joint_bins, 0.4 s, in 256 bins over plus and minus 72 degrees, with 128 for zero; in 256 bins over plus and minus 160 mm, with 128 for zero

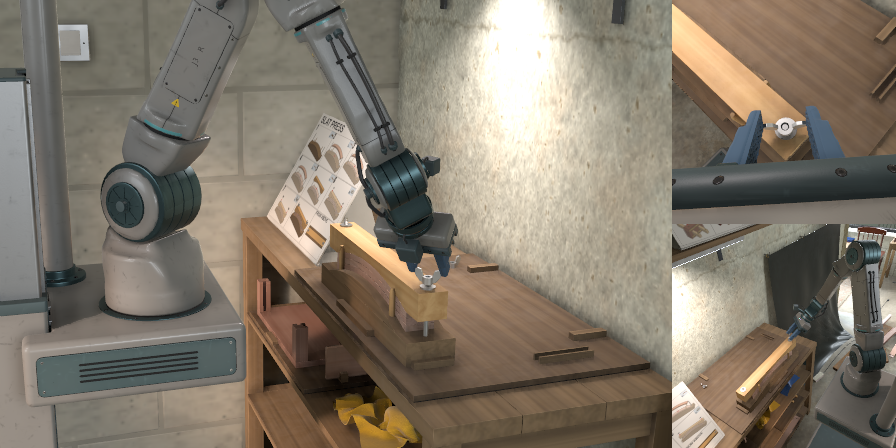R joints 46 21 17 133 68 38 43, 469 -72 169, 46 49 -74, 73 -68 0, 41. Torso joints 536. Base. Camera -92 -1303 596, 30 92 -26, 95 -31 1

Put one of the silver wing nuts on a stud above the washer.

128 128 128 128 129 127 128 125 128 128 128 128
